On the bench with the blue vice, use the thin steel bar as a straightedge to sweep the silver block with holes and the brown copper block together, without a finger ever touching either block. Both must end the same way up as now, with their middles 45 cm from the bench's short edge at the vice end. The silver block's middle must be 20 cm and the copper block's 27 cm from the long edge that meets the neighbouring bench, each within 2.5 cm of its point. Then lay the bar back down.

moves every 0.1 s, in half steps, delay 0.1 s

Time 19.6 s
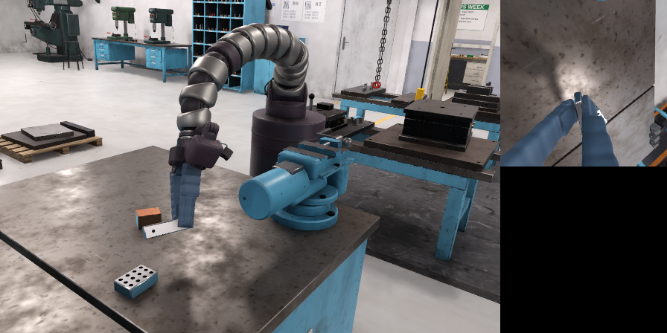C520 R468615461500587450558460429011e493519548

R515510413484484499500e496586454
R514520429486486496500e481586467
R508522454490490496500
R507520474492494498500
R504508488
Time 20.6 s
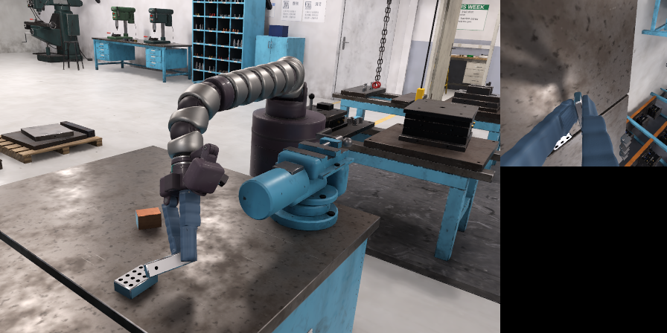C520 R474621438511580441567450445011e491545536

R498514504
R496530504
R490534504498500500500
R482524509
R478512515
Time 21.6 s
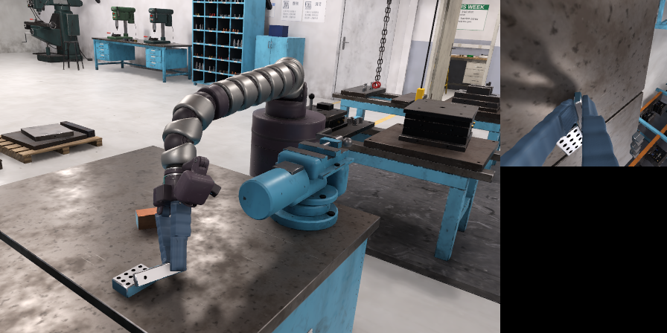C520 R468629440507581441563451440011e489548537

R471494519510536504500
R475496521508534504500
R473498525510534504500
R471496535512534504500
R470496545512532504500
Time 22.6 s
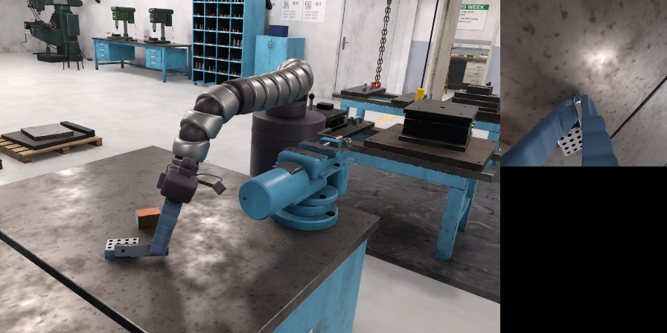C520 R453629460474591468518472406011e503547535

R492500564514506500500
R492496550510504500500
R495494538508502500500
R495494530506500500500
R497496522506500500500
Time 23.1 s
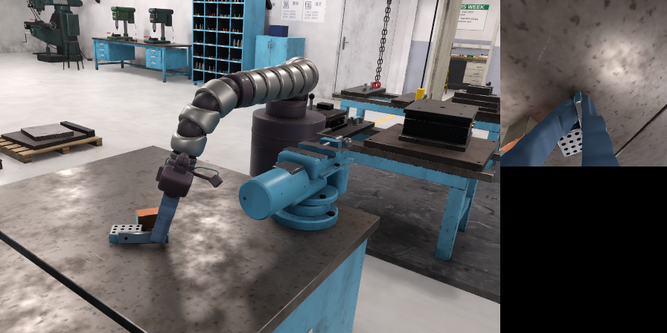C520 R450630474474594479513481403011e504543538

R497496518
R498496514
R498494508
Re482474497
R498496504e486472498
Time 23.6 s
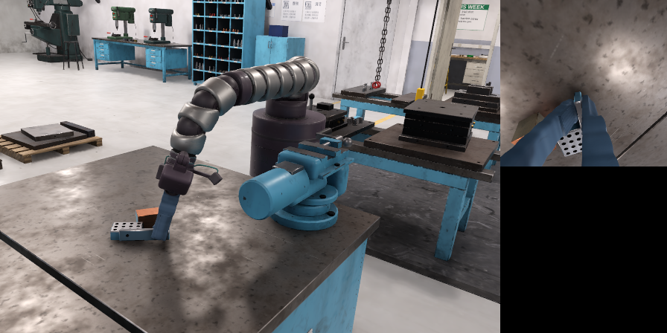C520 R450630477475595481514484402011e503541539

R498496504500502500500e486474496
hold
hold
R506488506500494500500
R514478508500486500500
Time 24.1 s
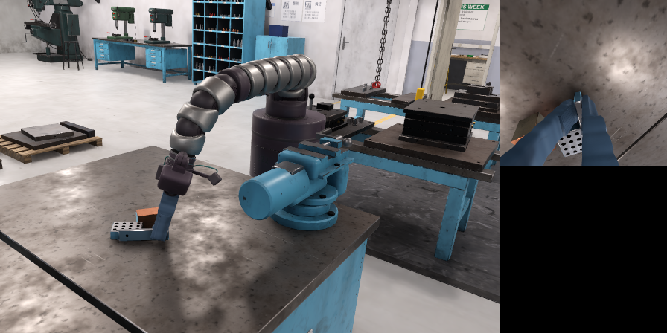C520 R449631477474595481513484402011e502538539

R524470511500476500500
R531464515500470500500
R537460517502466500500
R539460519502464500500
R537466519502464500500
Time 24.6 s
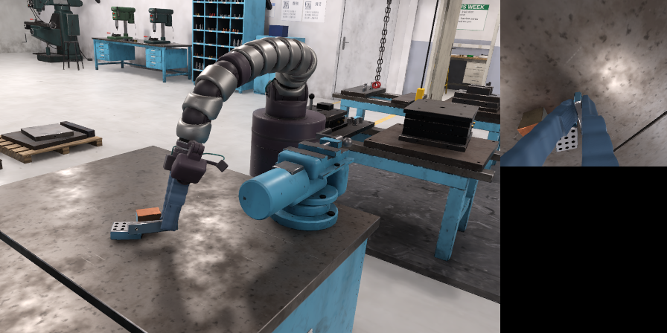C520 R456624480479595476535484408011e500524545

R537468521502464500500
R539472521502464500500
R541476521502462500500
R543480519502462498500
R543486521504464498500
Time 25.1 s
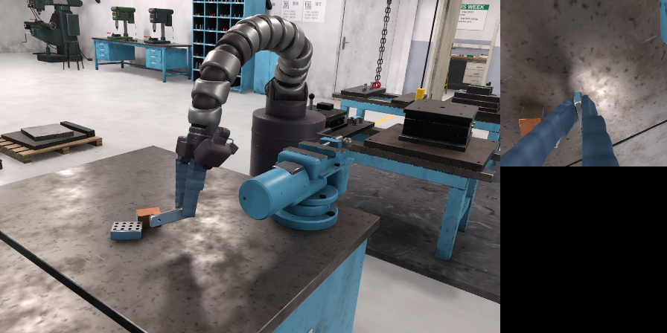C520 R468616485489595471568486428011e496509555

R543488521502464500500
R545488518500464500500
R545492520502464500500
R545496518502464500500
R543498517500464500500
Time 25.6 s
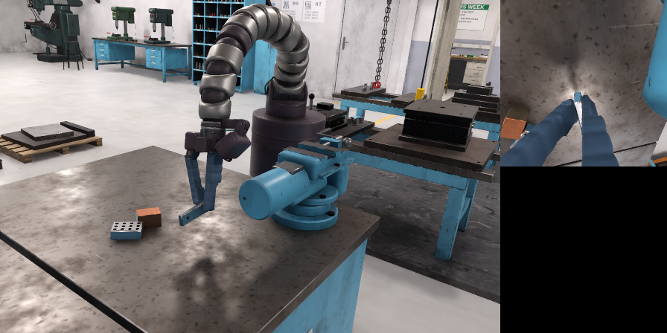C520 R479615489498595470587487452011e494505559

R543502517500464500500
R541508517502462500500
R537514515502464500500
R529522515500464500500
R525528515498464500500
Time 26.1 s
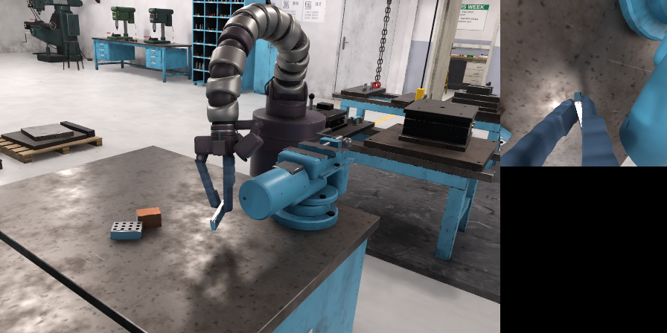C520 R490618493508596473598488485011e495505561

R518536513500466502500
R512538510500472502500
R506534508500478502500
R502524508498484500500
R500512504498490500500
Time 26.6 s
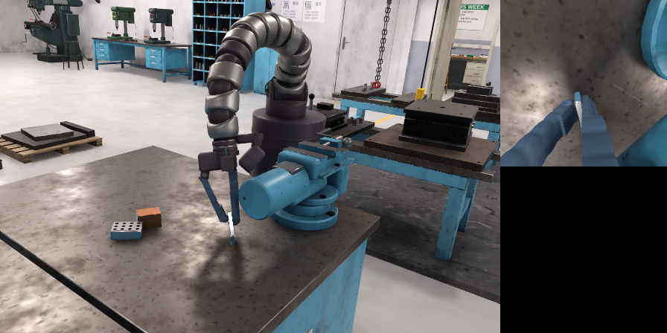C520 R495628496515596477598488514011e494514558

R500506504498492500500
R500502504
hold
hold
hold
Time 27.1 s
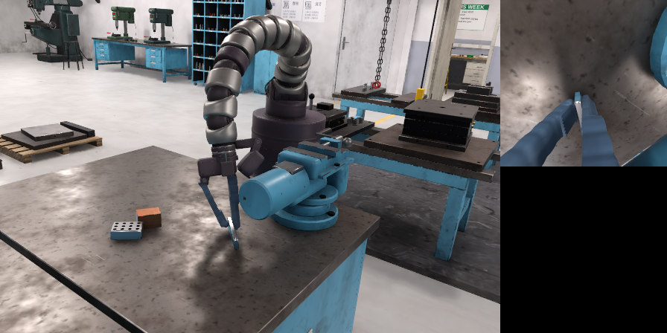C520 R495631496517596476597488520011e493516558

R500496502500500500500
hold
hold
hold
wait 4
R500496502500500500517
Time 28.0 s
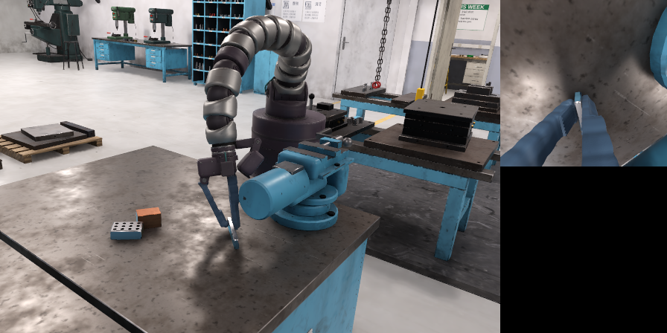C520 R495631496517596476597488520011e493516558

hold
hold
hold
hold
R502496502
R504492502502500500500
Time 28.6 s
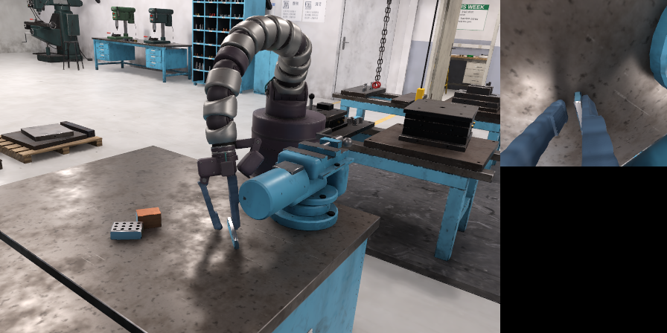C520 R495631496517596476597488520028e493516558

R504476504
R502456504
R498430508
R499414516
R495408536
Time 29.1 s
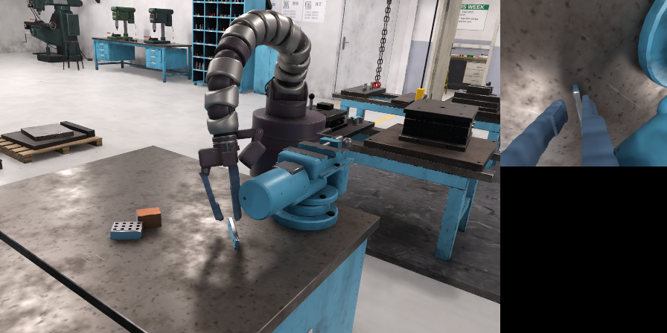C520 R496622496517596476597488520028e493509560

R494410556
R490426570
R491442574
R492458560
R497478542
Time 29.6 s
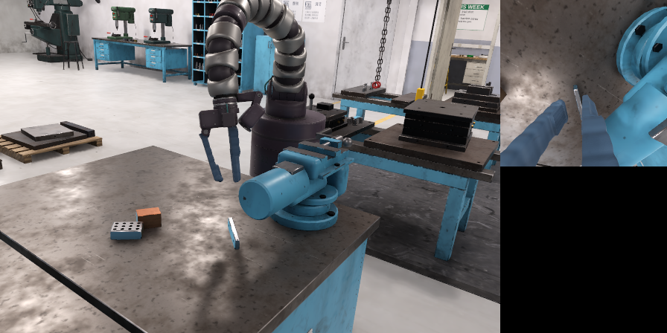C520 R493601511516596475597489520028e487490578

R497488518
hold
hold
R502498502
hold
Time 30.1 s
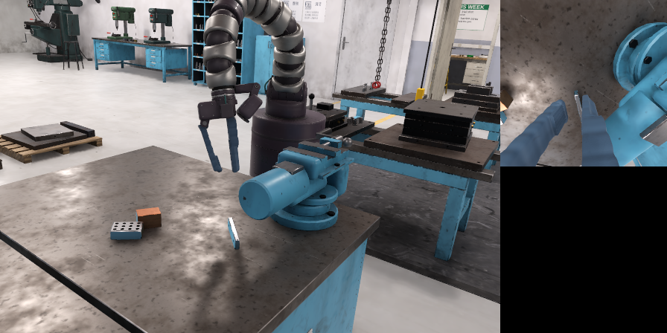C520 R492599516517596477597488520028e486488582

hold
hold
hold
hold
hold
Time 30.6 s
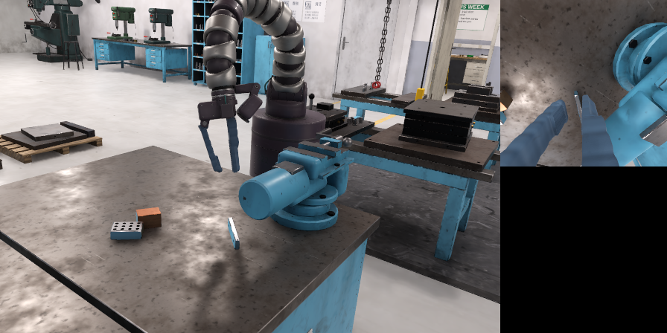C520 R493599516517596477597488520028e486488582

hold
hold
hold
hold
hold
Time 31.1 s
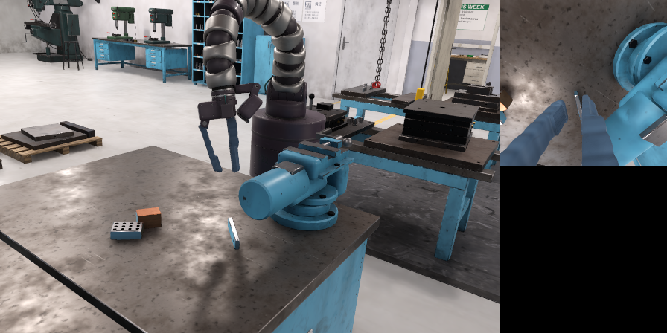C520 R493599516517596477597488520028e486488582

done
